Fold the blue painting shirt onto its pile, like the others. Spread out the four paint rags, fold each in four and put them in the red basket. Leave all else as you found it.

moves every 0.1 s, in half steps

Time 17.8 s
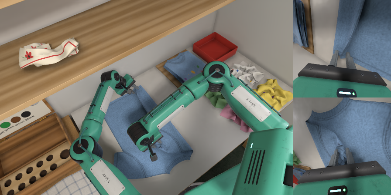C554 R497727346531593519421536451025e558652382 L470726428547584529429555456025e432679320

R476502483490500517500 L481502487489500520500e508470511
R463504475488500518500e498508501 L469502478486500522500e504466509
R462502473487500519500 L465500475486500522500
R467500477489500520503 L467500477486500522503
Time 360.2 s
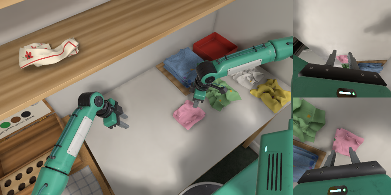C554 R545708391494600502475500403044e640634400 L465694359546588508484500599038e418652264

R486510508500464497500
R486510508500466497500
R485512506502466499500
R486512505502464499500e479504505
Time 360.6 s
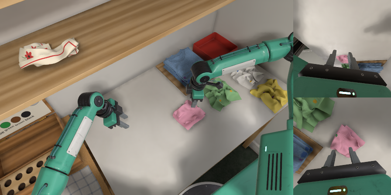C554 R542710393496600501501501400044e636636401 L465694359546588508484500599038e418652264

R487512506500464497500e476502505
R489512505500466497500
R489514505500466497500
R487512506502466499500
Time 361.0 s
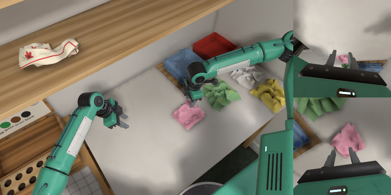C554 R539712394498600500524500403044e631638403 L465694359546588508484500599038e418652264

R486512505502464499500
R489512505502466499500
R491512504500470497500e482502503
R494510502500478497500
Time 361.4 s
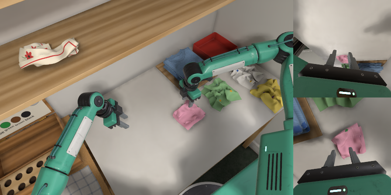C554 R537715396499600500548500412044e628640404 L465694359546588508484500599038e418652264

R496508501502484499500
R498504501500490500500
hold
hold
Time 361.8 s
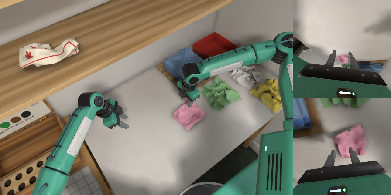C554 R535716396500600500557500418044e626640404 L465694359546588508484500599038e418652264

hold
R497508500
R494516499496500498500
R489526498494498495500
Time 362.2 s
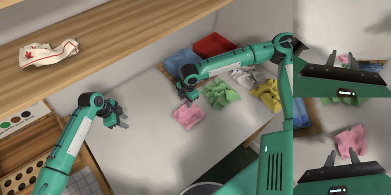C554 R534718396501600498557497418044e625641404 L465694359546588508484500599038e418652264

R487532499494498495500
R492538499495498496500
R499540498496500498500
R503542498e488516504
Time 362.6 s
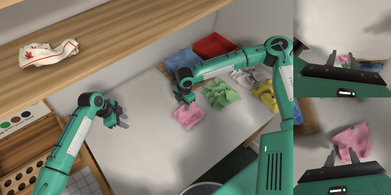C554 R533725396504600495558493419044e621646406 L465694359546588508484500599038e418652264

R502538499e490512503
R502532499
R502524499
hold
